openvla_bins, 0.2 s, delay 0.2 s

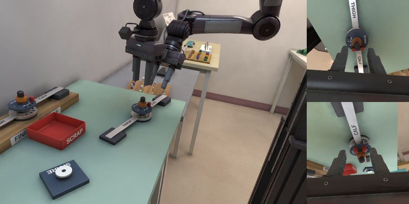R 14 -66 804, -37 92 -10, 82 27 -51, 46. L -36 -71 705, -11 90 43, -75 -35 56, 38. Base. Camera 1224, 11 -90 -43

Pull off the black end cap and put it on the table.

126 135 129 130 121 129 107 129 132 132 128 135 133 87 128 128 128
